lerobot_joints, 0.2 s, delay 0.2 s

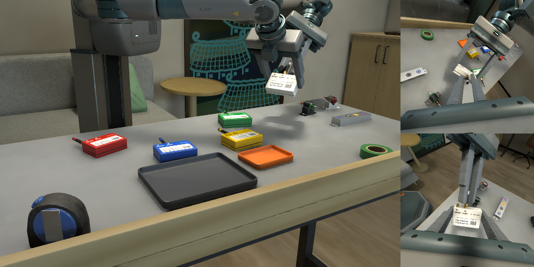R joints 89 42 -90 61 128 -73 110, 761 -254 912, 6 65 -76, 99 -11 -1, 79. L joints 85 -9 -72 28 116 -73 156, 759 -220 940, -11 -75 -65, -77 -35 53, 22. Torso joints 606. Camera 992 -1201 1095, -43 84 -34, 89 46 0
{"right_j1.pos": 89.1, "right_j2.pos": 41.9, "right_j3.pos": -89.7, "right_j4.pos": 61.4, "right_j5.pos": 127.5, "right_j6.pos": -73.3, "right_j7.pos": 110.2, "right_grip.pos": 62, "left_j1.pos": 85.3, "left_j2.pos": -8.6, "left_j3.pos": -72.1, "left_j4.pos": 28.2, "left_j5.pos": 116.4, "left_j6.pos": -72.7, "left_j7.pos": 156.1, "left_grip.pos": 17, "t1.pos": 606.0}

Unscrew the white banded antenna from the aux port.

{"right_j1.pos": 89.2, "right_j2.pos": 41.9, "right_j3.pos": -89.7, "right_j4.pos": 61.4, "right_j5.pos": 127.5, "right_j6.pos": -73.3, "right_j7.pos": 110.2, "right_grip.pos": 51, "left_j1.pos": 83.9, "left_j2.pos": -8.7, "left_j3.pos": -67.3, "left_j4.pos": 29.0, "left_j5.pos": 111.2, "left_j6.pos": -73.3, "left_j7.pos": 100.2, "left_grip.pos": 17, "t1.pos": 606.0}
